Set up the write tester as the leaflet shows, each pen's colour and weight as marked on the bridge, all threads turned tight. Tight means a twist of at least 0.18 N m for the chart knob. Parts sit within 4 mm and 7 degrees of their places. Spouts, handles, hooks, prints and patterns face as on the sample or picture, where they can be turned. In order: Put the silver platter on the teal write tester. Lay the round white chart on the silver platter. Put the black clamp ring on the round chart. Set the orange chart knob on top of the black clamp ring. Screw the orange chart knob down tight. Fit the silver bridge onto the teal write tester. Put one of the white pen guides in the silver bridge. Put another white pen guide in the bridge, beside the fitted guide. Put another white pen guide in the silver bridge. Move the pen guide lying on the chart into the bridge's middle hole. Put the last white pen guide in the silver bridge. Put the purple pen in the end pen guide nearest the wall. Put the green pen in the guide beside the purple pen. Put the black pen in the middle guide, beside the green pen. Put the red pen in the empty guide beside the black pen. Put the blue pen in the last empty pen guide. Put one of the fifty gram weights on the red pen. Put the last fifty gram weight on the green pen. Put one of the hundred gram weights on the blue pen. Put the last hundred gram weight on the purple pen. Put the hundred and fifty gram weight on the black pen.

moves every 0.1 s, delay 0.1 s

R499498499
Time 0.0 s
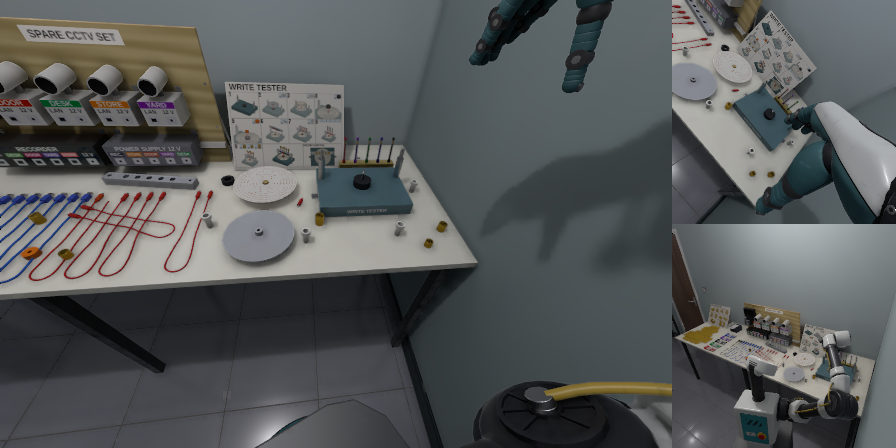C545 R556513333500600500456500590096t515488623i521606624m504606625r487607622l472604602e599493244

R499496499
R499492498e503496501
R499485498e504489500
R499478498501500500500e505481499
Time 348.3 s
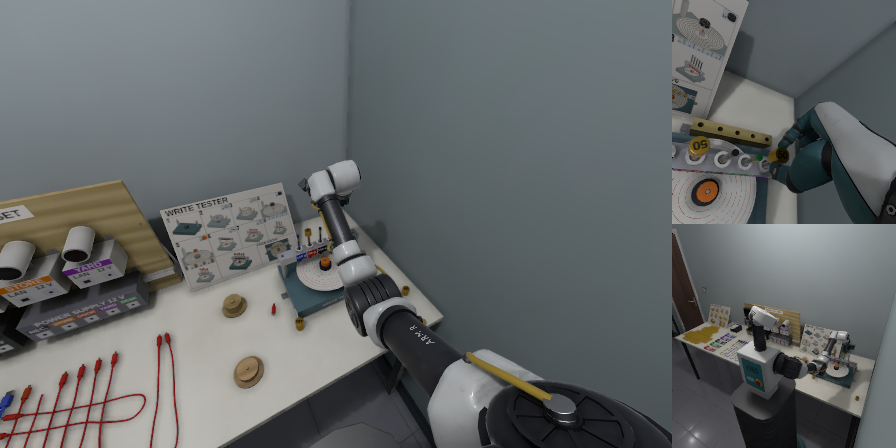C538 R500620414500600500488500599008t515530624i516562625m506545563r490543556l478541551e519602318

hold
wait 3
R501498498
R501498497
hold
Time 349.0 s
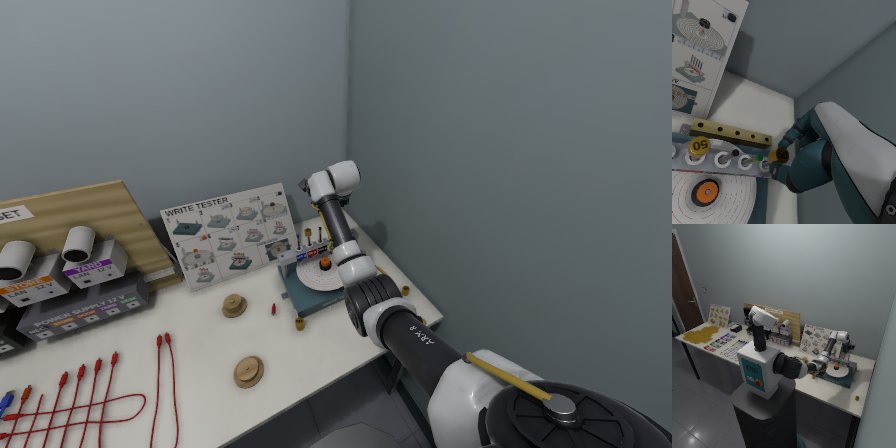C538 R500620414500600500488500599008t515530624i516562625m506545563r490543556l478541551e519602318

hold
hold
R493500496
R487504494500500499500
R487508494
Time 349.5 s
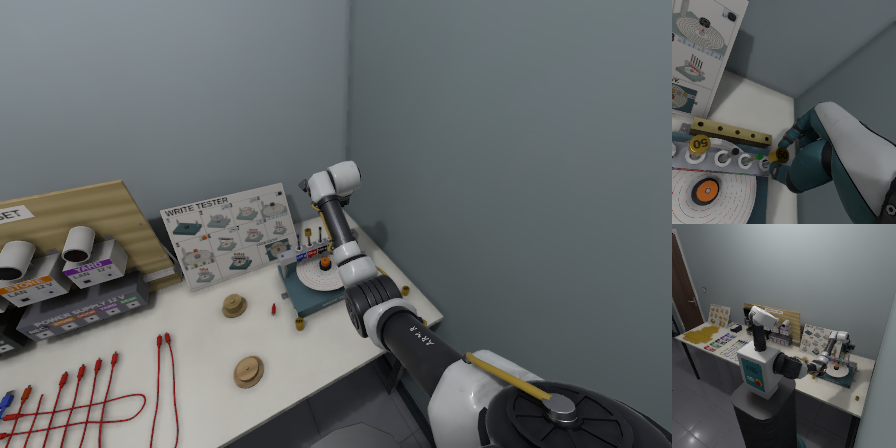C538 R499620413500600500488500599008t515530624i516562625m506545563r490543556l478541551e518603317

R492510496
R497509499501500499500
R499509500
R499507500
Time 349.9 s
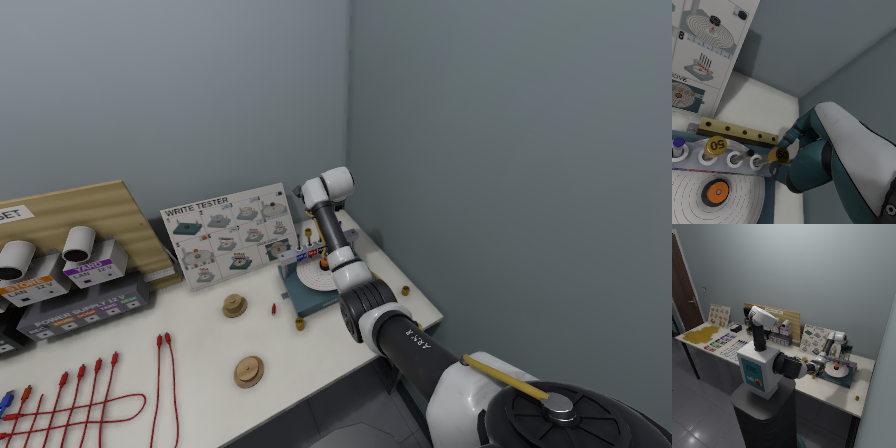C538 R497624413501600500488500599008t515530624i516562625m506545563r490543556l478541551e517604316

R498507500t501508498i501493498
Rt500503499i500498499
Rt500499500i500501500
Rt500497500i500503500
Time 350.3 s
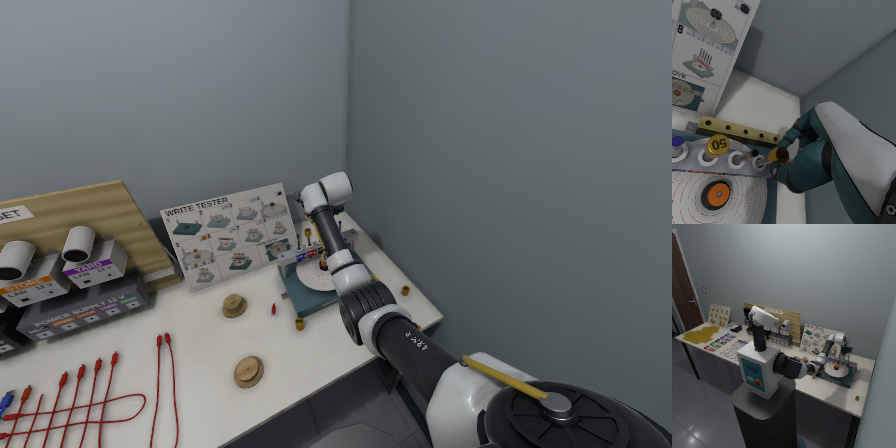C538 R496627413502600501488500599009t515530624i515563625m506545563r490543556l478541551e517604315

Rt500497500i500503500
hold
Ri500502500m500499503r500499502l500499502
Rt500499500i500502500m500499507r501497503l500499504
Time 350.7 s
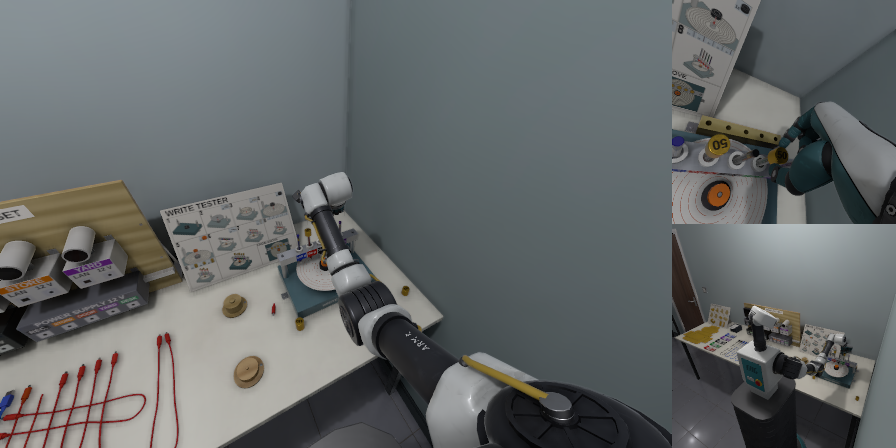C538 R496627413502600501488500599014t515527624i515566625m506545563r490543556l478541551e517604315

Rt500498500i500502500m500498507r500498506l500499503
Rm500498505r500499504l501499505
Rt500499501m500499504l501499504
Rm500500502r500500502l501499504
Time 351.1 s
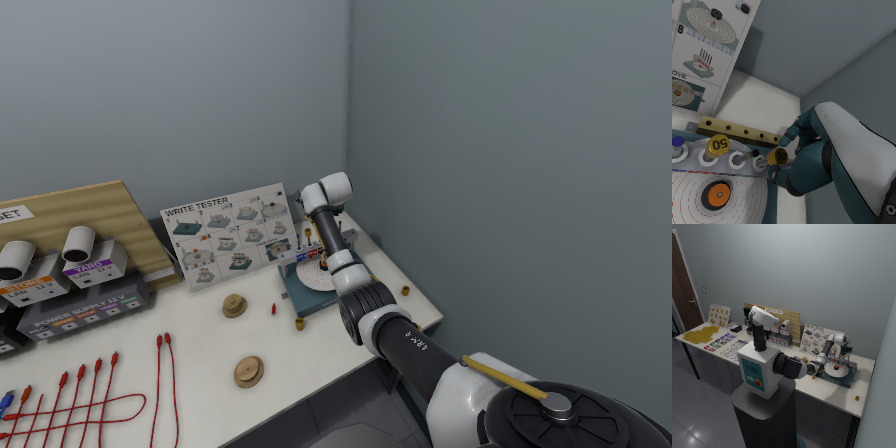C538 R496627413502600501488500599015t515525624i515568625m507542570r490540561l478540556e517604315

Rm500500502r500500502
Rm500501502r500500502
R500494499t500497500i500503501r500500502
R499486499r500500502
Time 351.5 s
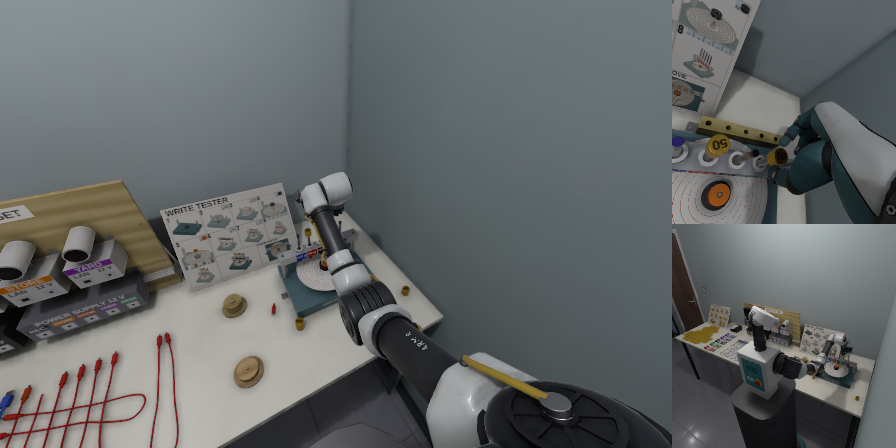C538 R496627413502600501488500599016t515525625i515569625m507543573r490540564l479539559e517604315

R501479493i500502500r500500502
R504478481m500500501
R507483471
R509490467
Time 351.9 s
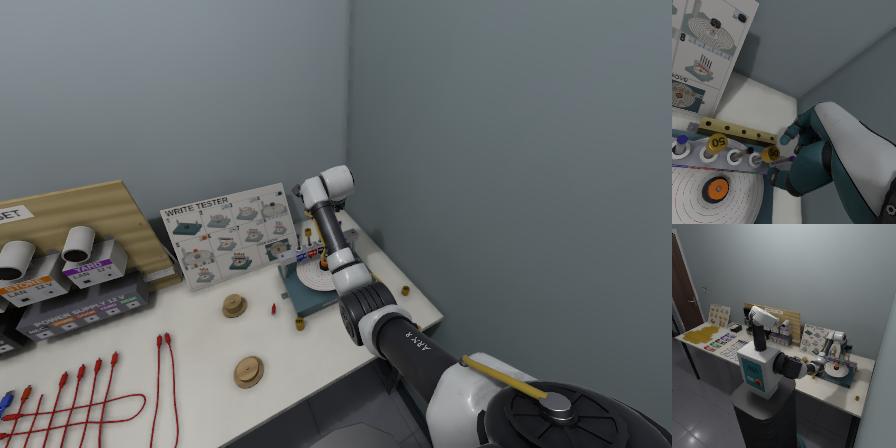C538 R498620408501600501488499599020t515522625i515571625m507543574r490540566l479539559e517606314

R508496471
R506499477
R503499485
hold
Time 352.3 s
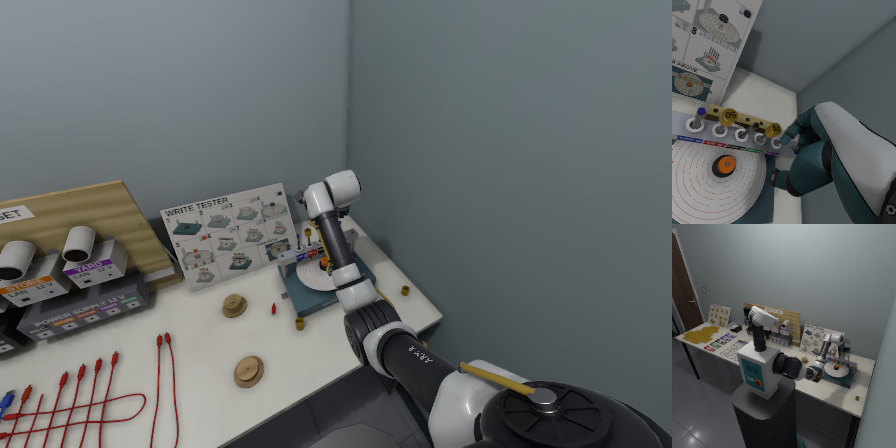C538 R500619400501600501488499599020t515522625i515571625m507543574r490540566l479539559e519612309

hold
hold
hold
hold
B500502502
